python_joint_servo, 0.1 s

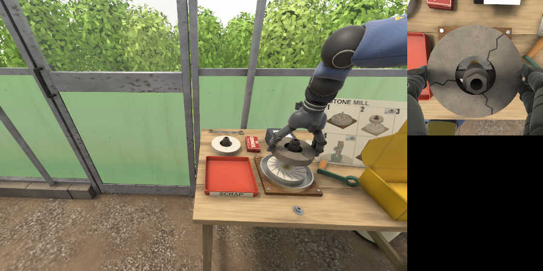R joints 134 46 -122 121 -73 16 -111, 688 -271 948, 17 0 -99, 4 -100 1, 142, tips 0 -83 177, 15 81 179, -15 80 179. Torso joints 495. Base. Head 7 32. Camera 145 4 1332, 84 10 -54, 12 -99 -1
arm.servo_j([2.337, 0.804, -2.133, 2.112, -1.272, 0.282, -1.944])
arm.gripper.move(0.142)
arm.move_thumb(0.000, -0.083, 0.177)
arm.move_index(0.015, 0.081, 0.179)
arm.move_middle(-0.015, 0.080, 0.179)
torso.move(0.495)
base.move(0.000, 0.000, 0.000)
head.move(0.120, 0.566)

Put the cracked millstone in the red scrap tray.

arm.servo_j([2.371, 0.789, -2.116, 2.098, -1.290, 0.332, -1.965])
arm.gripper.move(0.127)
arm.move_thumb(0.000, -0.062, 0.181)
arm.move_index(0.015, 0.063, 0.182)
arm.move_middle(-0.015, 0.063, 0.182)
